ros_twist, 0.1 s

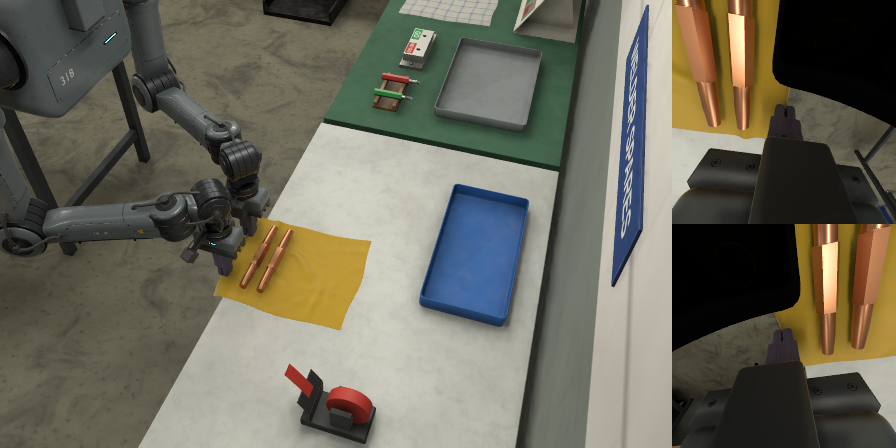R 332 -65 867, 0 0 -100, 100 0 0, 1. L 333 59 867, 0 0 -100, -100 0 0, 2. Base. Camera 877 -824 1976, -24 64 -73, 94 35 -1

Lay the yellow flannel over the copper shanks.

right_twist: {linear: {x: -0.012, y: 0.006, z: 0.000}, angular: {x: 0.00, y: 0.00, z: 0.00}}
right_gripper: {position: 0.000}
left_twist: {linear: {x: -0.017, y: 0.006, z: 0.000}, angular: {x: 0.00, y: 0.00, z: 0.00}}
left_gripper: {position: 0.000}
cmd_vel: {linear: {x: 0.000, y: 0.000}, angular: {z: 0.00}}
